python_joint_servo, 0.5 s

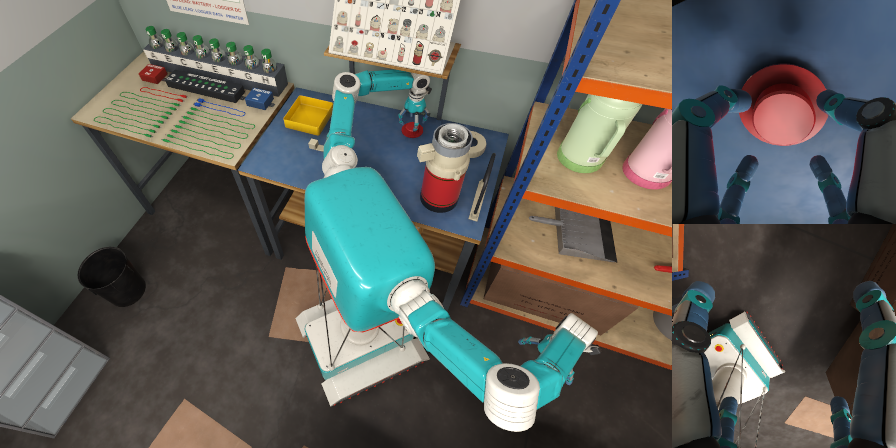R joints 18 124 -25 119 -66 65 2, 335 -506 830, 0 -2 -100, -96 -30 0, 126, tips 0 -72 124, 72 0 123, 0 73 123, -73 0 123. L joints 79 85 -76 79 -78 83 -10, 499 508 812, -1 -1 -100, 94 -35 -1, 70, tips 0 42 123, 42 0 123, 0 -42 123, -42 0 123. Torso joints 276. Base. Camera -256 -611 2019, 18 54 -82, 92 -40 -6
right.servo_j([0.319, 2.162, -0.432, 2.085, -1.157, 1.141, 0.035])
right.gripper.move(0.126)
right.move_thumb(0.000, -0.072, 0.124)
right.move_index(0.072, 0.000, 0.123)
right.move_middle(0.000, 0.073, 0.123)
right.move_ring(-0.073, 0.000, 0.123)
left.servo_j([1.375, 1.486, -1.329, 1.385, -1.360, 1.451, -0.168])
left.gripper.move(0.070)
left.move_thumb(0.000, 0.042, 0.123)
left.move_index(0.042, 0.000, 0.123)
left.move_middle(0.000, -0.042, 0.123)
left.move_ring(-0.042, 0.000, 0.123)
torso.move(0.276)
base.move(0.000, 0.000, 0.000)

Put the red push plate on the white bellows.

right.move_index(0.073, 0.000, 0.123)
right.move_middle(0.000, 0.073, 0.124)
left.servo_j([1.325, 1.471, -1.335, 1.395, -1.382, 1.387, -0.253])
left.gripper.move(0.063)
left.move_thumb(0.000, 0.040, 0.123)
left.move_index(0.039, 0.000, 0.123)
left.move_middle(0.000, -0.040, 0.123)
left.move_ring(-0.040, 0.000, 0.123)
